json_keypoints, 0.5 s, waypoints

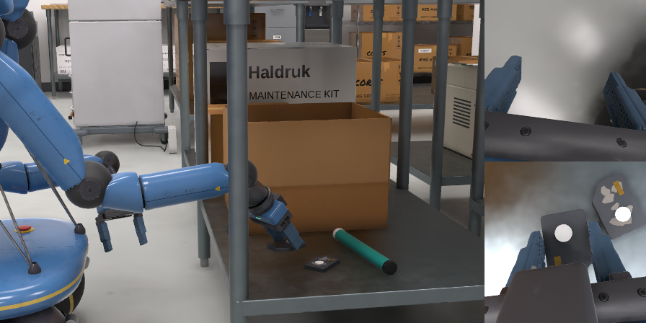R 711 -78 285, 54 32 -78, 51 -86 0, 52. L 332 198 204, 21 -42 -88, -87 -50 3, 94. Camera 385 -1610 800, 14 97 -21, 99 -14 -1
{"right": {"points": [646.3, -116.6, 378.3, 692.7, -47.2, 284.8, 729.1, -109.0, 284.6]}, "left": {"points": [306.3, 249.0, 310.2, 282.3, 170.0, 206.2, 381.0, 226.9, 202.6]}}

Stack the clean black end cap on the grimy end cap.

{"right": {"points": [658.1, -120.6, 379.1, 711.6, -59.0, 285.6, 739.3, -115.6, 285.4]}}
